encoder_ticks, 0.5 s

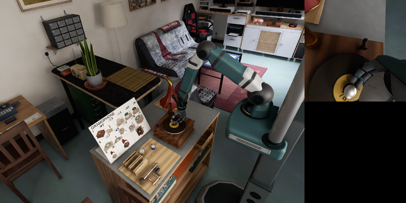R joints -3 53 112 10 129, 527 41 155, 41 49 -77, -43 -64 -64, 40, tips 15 19 125, 24 74 126, 7 73 125. Torso joints 925. Base. Camera -8 891 1107, 52 -60 -60, -79 -61 -7
2014,2654,3327,2165,3520,40,15,19,125,24,74,126,7,73,125,925,0,0,2048

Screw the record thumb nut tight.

2042,2657,3336,2043,2842,40,15,19,125,23,74,125,7,74,126,925,0,0,2048
